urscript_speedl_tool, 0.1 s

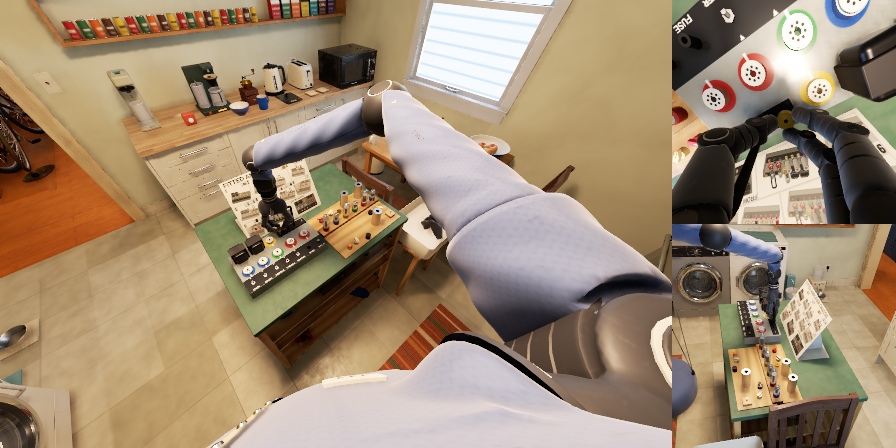R -246 772 647, 2 100 3, -99 2 -11, 10, tips 0 -19 176, 15 19 178, -15 9 177. Base. Head -17 49. Camera 1719, 1 76 65, 100 -1 0

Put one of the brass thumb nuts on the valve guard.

speedl(in_tool([-0.006, 0.001, 0.013, 0.00, 0.00, 0.00]), a=5)
rq_move(255)
set_thumb([0.000, 0.000, 0.000])
set_index([0.000, 0.000, 0.000])
set_middle([0.000, 0.000, 0.000])
set_base([0.000, 0.000, 0.00])
set_head([0.00, 0.00])
